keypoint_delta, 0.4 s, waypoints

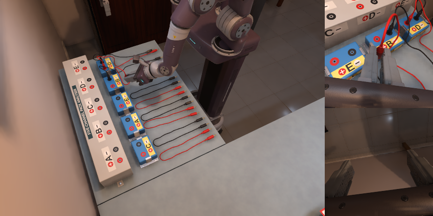R -333 744 1182, 0 100 0, 44 0 -90, 94. L -149 736 639, -78 58 23, 28 0 96, 11. Base. Camera 870, 0 84 54, 100 0 0

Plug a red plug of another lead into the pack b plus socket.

R500500500500500500500500500 L491495502498499490504499511 B500500500
